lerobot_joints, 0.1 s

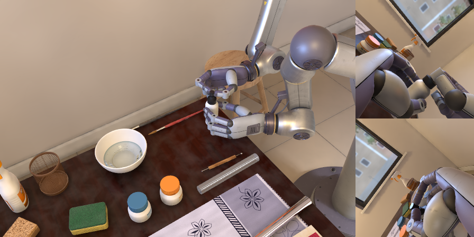R joints -17 64 101 160 60 -100, 593 192 167, 26 96 -4, 96 -26 -5, 0, tips 17 39 114, 24 60 114, 6 32 79, -11 28 71. L joints -2 60 131 3 -103 66, 586 183 112, 82 -58 -3, -58 -81 -8, 30, tips 17 -28 136, 25 -76 137, 5 -74 138, -14 -72 134. Camera 531 990 901, 14 -69 -71, -99 -12 -7
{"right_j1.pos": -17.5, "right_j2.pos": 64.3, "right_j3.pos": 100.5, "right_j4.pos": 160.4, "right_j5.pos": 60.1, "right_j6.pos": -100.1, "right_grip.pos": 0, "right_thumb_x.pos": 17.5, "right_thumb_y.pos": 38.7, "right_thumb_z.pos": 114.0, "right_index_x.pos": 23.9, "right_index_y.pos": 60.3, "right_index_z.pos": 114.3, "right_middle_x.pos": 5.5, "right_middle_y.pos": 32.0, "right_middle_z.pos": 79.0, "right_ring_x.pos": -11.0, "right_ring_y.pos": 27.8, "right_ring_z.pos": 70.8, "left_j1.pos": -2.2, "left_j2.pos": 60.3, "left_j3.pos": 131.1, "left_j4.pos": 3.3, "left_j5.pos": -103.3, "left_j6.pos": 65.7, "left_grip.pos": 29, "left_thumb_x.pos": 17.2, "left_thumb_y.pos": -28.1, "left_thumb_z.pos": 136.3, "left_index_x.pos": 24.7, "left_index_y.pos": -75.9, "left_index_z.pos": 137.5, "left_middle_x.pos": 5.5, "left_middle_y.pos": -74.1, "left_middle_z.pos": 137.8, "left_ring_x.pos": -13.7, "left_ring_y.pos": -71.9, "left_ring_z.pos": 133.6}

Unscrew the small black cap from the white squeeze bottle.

{"right_j1.pos": -17.6, "right_j2.pos": 64.4, "right_j3.pos": 100.5, "right_j4.pos": 160.5, "right_j5.pos": 60.1, "right_j6.pos": -100.2, "right_grip.pos": 0, "right_thumb_x.pos": 18.5, "right_thumb_y.pos": 51.7, "right_thumb_z.pos": 105.0, "right_index_x.pos": 23.0, "right_index_y.pos": 48.8, "right_index_z.pos": 106.8, "right_middle_x.pos": 5.5, "right_middle_y.pos": 31.9, "right_middle_z.pos": 78.6, "right_ring_x.pos": -10.9, "right_ring_y.pos": 27.8, "right_ring_z.pos": 70.6, "left_j1.pos": 3.9, "left_j2.pos": 57.9, "left_j3.pos": 132.2, "left_j4.pos": -10.6, "left_j5.pos": -99.4, "left_j6.pos": 62.9, "left_grip.pos": 15, "left_thumb_x.pos": 16.3, "left_thumb_y.pos": -57.2, "left_thumb_z.pos": 126.3, "left_index_x.pos": 25.1, "left_index_y.pos": -60.7, "left_index_z.pos": 132.7, "left_middle_x.pos": 5.5, "left_middle_y.pos": -60.7, "left_middle_z.pos": 132.2, "left_ring_x.pos": -14.7, "left_ring_y.pos": -68.4, "left_ring_z.pos": 132.7}
